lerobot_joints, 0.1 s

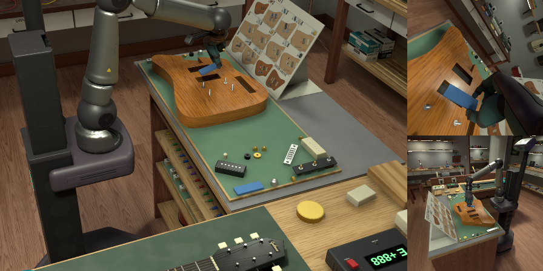R joints -15 14 -10 98 -135 -57 71, 515 152 979, 27 -2 -96, 5 100 -1, 13, tips 15 27 124, 15 66 126, 6 44 67, -10 41 60, -21 40 55. Torso joints 558. Base. Camera -184 -1321 1831, 33 74 -58, 92 -39 2
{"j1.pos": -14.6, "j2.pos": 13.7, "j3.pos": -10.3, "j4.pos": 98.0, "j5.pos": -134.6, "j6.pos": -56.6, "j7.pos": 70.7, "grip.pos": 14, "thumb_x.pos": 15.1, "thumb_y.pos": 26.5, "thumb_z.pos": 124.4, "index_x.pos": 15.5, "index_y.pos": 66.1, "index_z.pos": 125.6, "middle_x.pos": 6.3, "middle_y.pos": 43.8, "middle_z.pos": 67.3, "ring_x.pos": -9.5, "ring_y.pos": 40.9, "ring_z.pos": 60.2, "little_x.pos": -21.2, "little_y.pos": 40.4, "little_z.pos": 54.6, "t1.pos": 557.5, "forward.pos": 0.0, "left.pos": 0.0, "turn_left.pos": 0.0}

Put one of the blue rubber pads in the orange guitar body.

{"j1.pos": -15.4, "j2.pos": 16.7, "j3.pos": -8.6, "j4.pos": 99.1, "j5.pos": -132.1, "j6.pos": -53.7, "j7.pos": 66.1, "grip.pos": 0, "thumb_x.pos": 15.3, "thumb_y.pos": 31.4, "thumb_z.pos": 123.5, "index_x.pos": 16.0, "index_y.pos": 61.2, "index_z.pos": 124.6, "middle_x.pos": 6.3, "middle_y.pos": 43.8, "middle_z.pos": 67.2, "ring_x.pos": -9.6, "ring_y.pos": 41.0, "ring_z.pos": 59.9, "little_x.pos": -20.5, "little_y.pos": 40.1, "little_z.pos": 55.1, "t1.pos": 557.6, "forward.pos": -0.1, "left.pos": 0.0, "turn_left.pos": 0.0}
